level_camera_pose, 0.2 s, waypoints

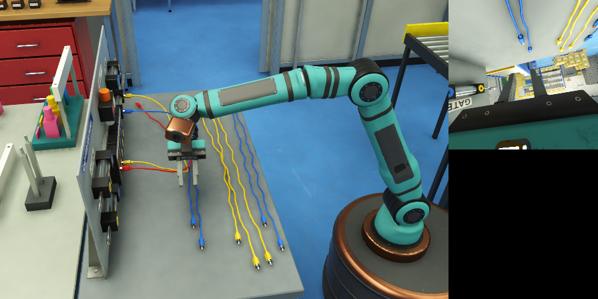R -105 834 933, 6 58 -81, 100 0 8, 30. Camera 1803, 0 61 79, 100 0 0
R474708483506558419600500508030

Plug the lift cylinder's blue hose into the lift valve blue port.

R477715474512557419599500515030
